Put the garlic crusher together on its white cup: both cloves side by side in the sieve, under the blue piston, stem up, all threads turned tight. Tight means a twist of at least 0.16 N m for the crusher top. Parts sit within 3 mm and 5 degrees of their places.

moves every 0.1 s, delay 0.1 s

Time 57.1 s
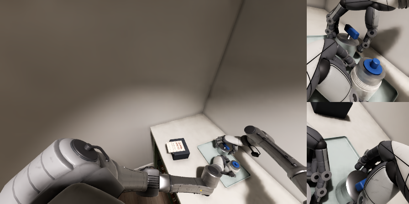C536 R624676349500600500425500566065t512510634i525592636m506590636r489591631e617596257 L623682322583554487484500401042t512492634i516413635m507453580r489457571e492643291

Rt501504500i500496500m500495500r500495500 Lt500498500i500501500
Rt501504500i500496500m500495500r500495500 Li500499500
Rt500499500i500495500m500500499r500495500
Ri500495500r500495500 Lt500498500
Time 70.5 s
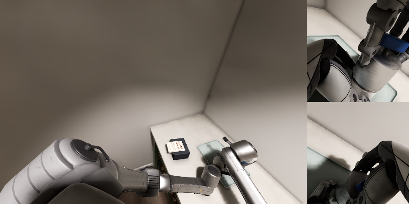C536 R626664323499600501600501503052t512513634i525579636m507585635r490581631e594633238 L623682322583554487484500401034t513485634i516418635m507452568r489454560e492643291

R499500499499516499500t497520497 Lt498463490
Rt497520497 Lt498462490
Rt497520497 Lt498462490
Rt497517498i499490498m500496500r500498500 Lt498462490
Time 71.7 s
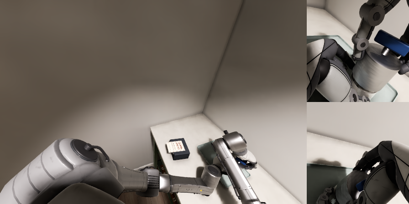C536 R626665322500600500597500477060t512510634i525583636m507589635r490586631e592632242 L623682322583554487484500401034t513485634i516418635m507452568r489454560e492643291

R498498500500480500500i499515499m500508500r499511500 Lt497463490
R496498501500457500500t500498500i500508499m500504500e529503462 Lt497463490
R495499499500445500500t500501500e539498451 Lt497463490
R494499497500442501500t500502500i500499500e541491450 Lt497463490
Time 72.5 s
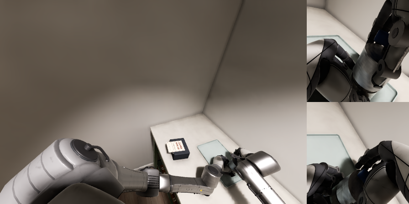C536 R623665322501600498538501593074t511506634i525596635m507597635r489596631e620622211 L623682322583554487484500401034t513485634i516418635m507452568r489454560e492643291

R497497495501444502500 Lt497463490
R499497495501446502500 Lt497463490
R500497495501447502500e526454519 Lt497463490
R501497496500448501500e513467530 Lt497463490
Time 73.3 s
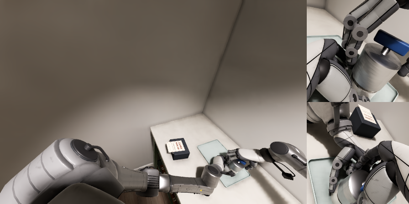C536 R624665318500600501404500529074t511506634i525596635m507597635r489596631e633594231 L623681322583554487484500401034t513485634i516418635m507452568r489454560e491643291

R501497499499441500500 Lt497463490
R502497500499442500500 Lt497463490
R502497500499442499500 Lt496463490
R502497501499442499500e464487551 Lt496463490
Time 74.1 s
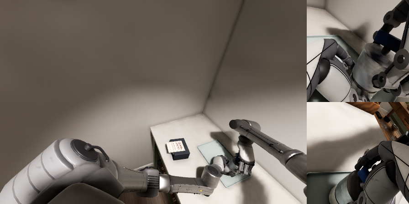C536 R627665319499600500483500401065t512510634i525590635m507592635r489591631e616583266 L623681321583554487484500401034t513485634i516418635m507452568r489454560e492643290

Rt501505500i500495500m500495500r500495500 Lt496463490
Rt500499500i500495500m500495500r500495500 Lt496463490
Rt500499500i500495500m500495500r500495500 Lt496463490
Ri500496500m500495500r500495500 Lt496463490
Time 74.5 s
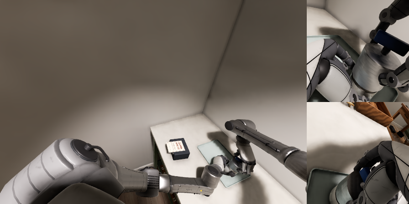C536 R627664320500600500488500401059t512510634i524584635m507586635r489585631e616582266 L623681321583554487484500401034t513485634i516418635m507452568r489454560e492643291

Ri500496500m499500500r500495500 Lt496463490i505534489
Ri500496500m500501500r500495500 Lt496463490
Ri500496500r500496500 Lt496463490
Ri500496500r500496500 Lt496463490
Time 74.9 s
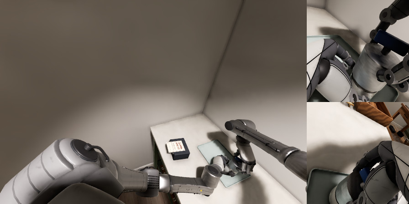C536 R627664320500600500488500401057t512510634i525580635m507587635r489580631e616582266 L623681322583554487484500401034t513485634i517418635m507452568r489454560e492643291

R498499498500511500500t501508500i500499500m500498500r500500501 Lt496463490
R497499496500534500500t501515499i500496499m500496499r500499500 Lt496463490
R495499495500551500500t501520498i499493499m500495499r500497499e503504495 Lt496463490
R495499495500557500500t501517498i499492498r500495499e514502484 Lt496463490
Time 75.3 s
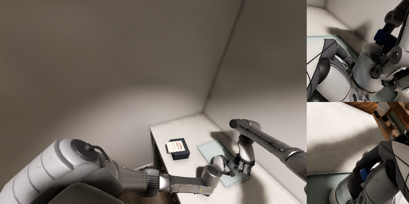C536 R627664319500600500447500416053t512513634i525579635m507586635r489580632e617583264 L623681321583554486484500401034t513485634i517418635m507452568r489454560e492643290

R495499496500558500500t501519498i499490498m500493499r500496499e523504471 Lt496463490
R494499497500558500500t501518498e528510458 Lt496463490
R494499498501558500500t501519498e531510449 Lt496463490
R494499499501558500500t501519498e530507444 Lt497463490
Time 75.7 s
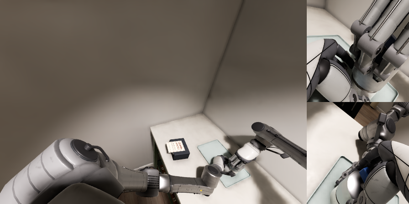C536 R625665318501600499401501487052t512513634i525578635m507585635r489580631e630586246 L623682321583554486484500401034t513485634i517418635m507452568r489454560e491643291

R494499501501558501500t501519498e525504444 Lt497463490
R495499502501559501500t501519498e521500446 Lt497463490
R496499502501555500500t501519498 Lt497463490
R497499502502548499500t501519498 Lt497463490
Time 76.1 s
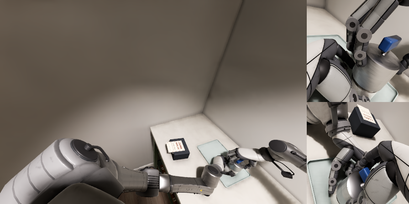C536 R623665320500600498425502566052t512513634i525578635m507585635r489580631e639585224 L623682322583554486484500401034t513485634i517418635m507452568r489454560e491643291

R496499502502543500500t501519498e503510471 Lt497463490
R495499503501542500500t501519498e490540470 Lt497463490
R497499503501544500500t501519497e479559473 Lt497463490
R499499502501547499500t500519497 Lt497463490
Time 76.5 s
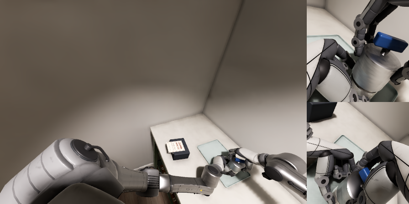C536 R623665321499600499481501598052t512513634i525578635m507585635r489580631e636598211 L623681322583554486484500401034t513485634i517418635m507452568r489454560e491643291

R500499503500552498500t500519497 Lt497463490
R500499504500557499500t500519498 Lt497463490
R500500503500558499500t500519498 Lt497463490
R501499502500558498500t500519498 Lt497463490
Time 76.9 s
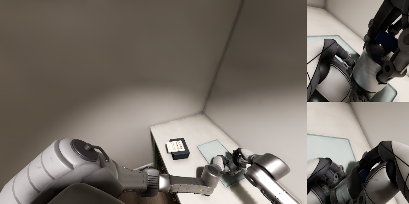C536 R624665323498600500559501581052t512513634i525578635m507585635r489580631e622619214 L623681322583554486484500401034t513485634i517418635m507452568r489454560e491643291

R502499501499558498500t500519497 Lt497463490
R502500501499559499500t500519497e458518552 Lt497463490
R502500500499558499500t500519497 Lt497463490
R501499498498552499500t500519498 Lt497463490
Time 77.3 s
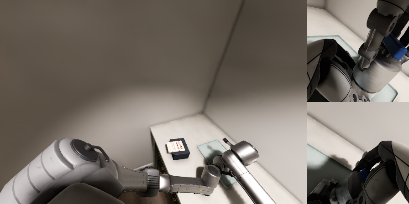C536 R626665323499600502600501506052t512513634i525578635m507585635r489580631e604629233 L623682322583554487484500401034t513485634i518418635m507452568r489454560e492643291

R499499498498531499500t500519498 Lt498463490
R498499499499511499500t500519498 Lt498463490
R498499498499502499500t500519498 Lt498463490
Rt500519498 Lt498463491
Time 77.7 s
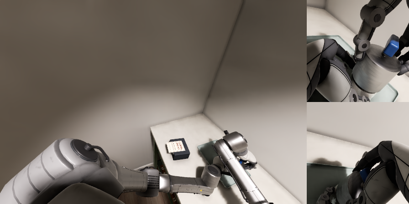C536 R627665322500600500598501478052t512513634i525578635m507585635r489580631e598629240 L623682321583554487484500401034t513485634i518418635m507452568r489454560e492643291

Rt500513498i499494499m500496499r500498500 Lt498463491
Rt500504500i500498500m500499500r500499500 Lt498463490
Rt500499500i500501500m500501500r500501500 Lt498463490
Lt498463491
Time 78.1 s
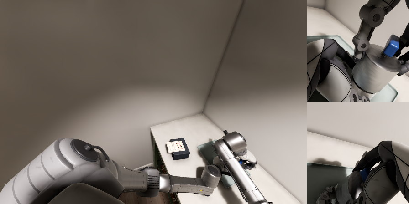C536 R626665322500600500598500478054t512512634i525579635m507586635r489581631e598629240 L623682322583554487484500401034t513485634i518419635m507452568r489454560e492643291

Ri500501500m500501500r500501500 Lt498463491
R499499499500501500500t500499500i500501500m500501500r500501500 Lt498463491
Rt499497500i500503500m500503500r500503500 Lt499463491
Rt499494500i500510500m500507500r500509500 Lt499463490
R498498500500494500500t499493500i499516500m500509500r500514500 Lt499463491
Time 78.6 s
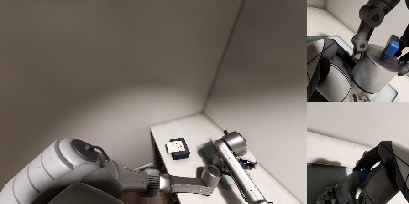C536 R626665322500600500597500478060t512510634i525582635m507589635r489583631e598629241 L623681322583554487484500401034t513485634i518418635m507452568r489454560e492643291

R497498501501473500500t499496500i499512500m500506500e520498477 Lt499463491
R496499500501453500500t500499500 Lt499463491
R495499498500444500500t500501500i500501500e541490452 Lt499463491
R494499497500442500500e543483453 Lt499463491
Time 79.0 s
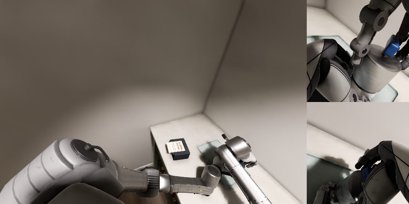C536 R625665323500600499597500526075t511505634i524596635m507596635r489596631e610627226 L623682322583554487484500401034t513485634i518418635m507452568r489454560e492643291

R494498497501442501500t500501500e541475456 Lt499463491
R495498497501442502500e540467463 Lt499463491
R495498497501441501500e540458473 Lt499463491
R496497496501442501500e538451486 Lt499463491
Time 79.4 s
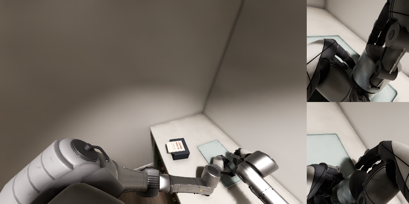C536 R623666322501600499542501591074t511506634i525596635m507596635r489596631e627614211 L623682322583554487484500401034t513485634i518418635m507452568r489454560e492643291

R498497495501448502500 Lt500463491
R499497496501452502500 Lt500463491
R500497496500454501500 Lt500463491
R502496496500456501500e508470528 Lt500463491
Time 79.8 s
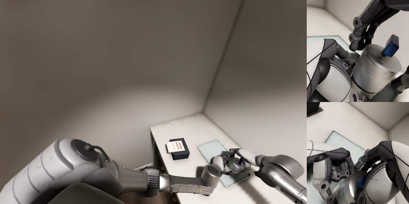C536 R622666320501600499465501594074t511506634i525596635m507596635r489596631e639592214 L623682322583554487484500401034t513485634i518418635m507452568r489454560e492643291

R501496497500455501500 Lt500463491
R499496498500450501500 Lt500463491
R500497498500445501500 Lt500463491
R501497498499442501500 Lt500463491
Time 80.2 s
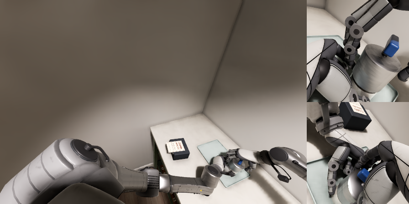C536 R624666319501600500412501548074t511506634i525596635m507596635r489596631e636589230 L623682322583554487484500401034t513485634i518418635m507452568r489454560e491643291

R501497499499441501500 Lt500463491
R501497499499441500500 Lt500463491
R501497500499442499500e463490563 Lt500463491
R502497501498442499500 Lt501463491
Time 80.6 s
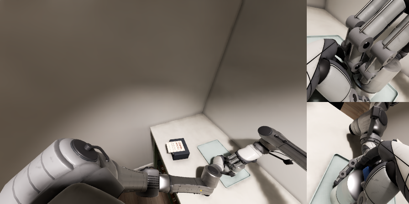C536 R625666318499600502407500462074t511506634i525596635m507596635r489596631e624587254 L623682322583554487484500401034t513485634i518418635m507452568r489454560e491643290

R502496501498442498500t500501500i500497500m500498500r500498500 Lt501463491
R501496502499442498500t501504500i500494500m500495500r500495500 Lt501463491
R501497502499446499500e486489518 Lt501463491
R500497501499466499500t501504500i500495500m500495500r500495500 Lt501463491
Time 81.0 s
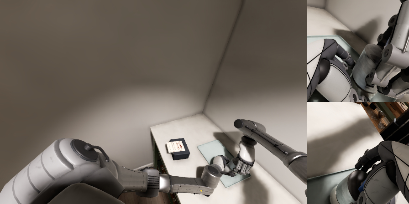C536 R627665319499600501469500405068t512508634i525592635m507593635r489593631e616584265 L623681321583554487484500401034t513485634i518418635m507452568r489454560e492643290

Rt501504500i500495500m500495500r500495500 Lt501463491
R498499499t501504500i500495500m500495500r500495500 Lt501463491
Rt501505500i500495500m500495500r500495500 Lt501463491
Rt500499500i500495500m499500500r500495500 Lt501463491
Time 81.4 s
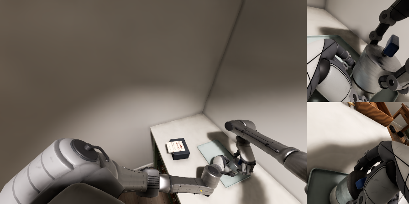C536 R627665320500600500488500401059t512511634i525586635m507588635r489587631e615583266 L623682321583554487484500401034t513485634i518418635m507452568r489454560e492643291

Rt500499500i500495500r500495500 Lt501463491
Ri500495500r500495500 Lt501463491
Ri500495500r500495500 Lt501463491
Rt500506500i500499500m500499500r500498500 Lt501463491
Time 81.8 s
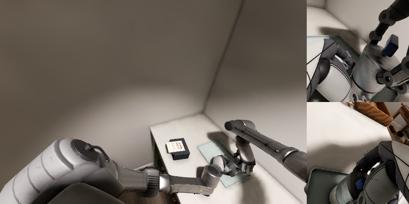C536 R627665320500600500488500401058t512510634i525581635m506588635r489581631e615583266 L623682321583554487484500401034t513485634i517418635m507452568r489454560e492643290

R498499498500504500500t501513499i500496499m500497499 Lt501463491
R497499497500524500500t501519498i499493498m500495499r500499500 Lt502463491
R496499496500546500500t501518498i499491498r500496499e499502498 Lt502463491
R495499495500556500500t501519498i499489498m500493499e509502490 Lt502463491
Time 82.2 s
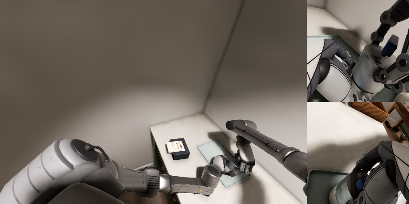C536 R627665319500600500464500407054t512513634i525580635m506587635r489580632e616583265 L623681321583554487484500401034t513485634i518418635m507452568r489454560e492643290

R495499495500558500500t501518498e521502476 Lt502463491
R495499496500558500500t501519498e528506462 Lt502463491
R494499497501558500500t501519498 Lt502463491
R494499499501558501500t501519498 Lt502463491
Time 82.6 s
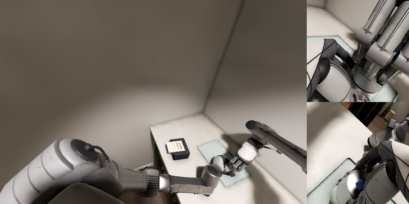C536 R625665318501600499405501467053t512513634i525579635m506586635r489579631e628585249 L623681321583554486484500401034t513485634i518418635m507452568r489454560e491643291

R495499500501558501500t501519498m500495500 Lt502463491
R495499501501557500500t501519498e523500446 Lt502463491
R495499502501556500500t501519498e519494452 Lt502463491
R496499502501550500500t501519498 Lt502463491
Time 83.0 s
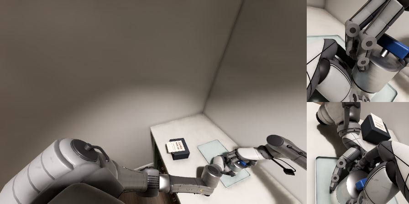C536 R624665319501600499409502542053t512513634i525579635m506586635r489579631e637586231 L623681322583554486484500401034t513485634i517418635m507452568r489454560e491643291

R497499502502544500500t501519498 Lt502463491
R496499502502542500500t501519498e498522470 Lt503463491
R495499502501543500500t501519498e484554469 Lt503463491
R497499502501545500500t500519498e475563476 Lt503463491
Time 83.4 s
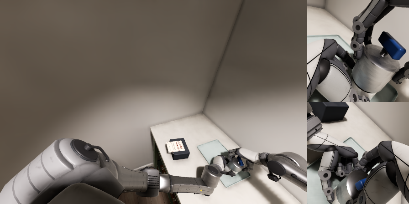C536 R623666320500600499465501594053t512513634i525579635m506586636r489579631e638594212 L623682322583554486484500401034t513485634i517418635m507452568r489454560e491643291

R499499503501550499500t500519498m501495499 Lt503463491
R500499504500554498500t500519498 Lt503463491
R500499504500557498500t500519498 Lt503463491
R501499503500559499500t500519498 Lt503463491
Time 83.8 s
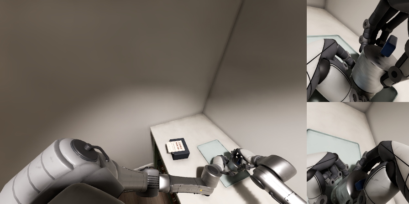C536 R623665322499600500540501592053t512513634i525579635m507586635r489579631e624617212 L623682322583554486484500401034t513485634i517418635m507452568r489454560e491643291

R502499502500558499500t500519498e460531540 Lt503463491
R502499501499558498500t500519498 Lt503463491
R502499500499558499500t500519498 Lt503463491
R502499499499558499500t500519498m500495499e459506556 Lt503463491
